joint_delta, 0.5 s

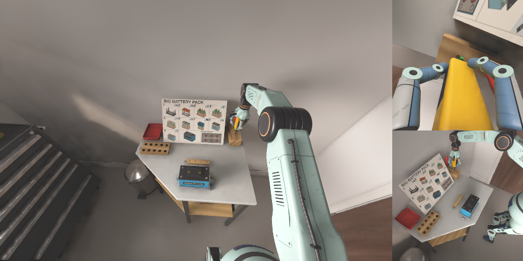R joints 1 56 49 -1 69 6, 675 -15 147, 2 -1 -100, 99 -12 2, 40, tips 0 -26 145, 30 10 145, -22 15 145. Torso joints 308. Base. Camera 50 215 741, 69 5 -72, 7 -100 0

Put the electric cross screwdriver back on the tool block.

R500504506499490501485t500509497i485493495m513492494 B500500500
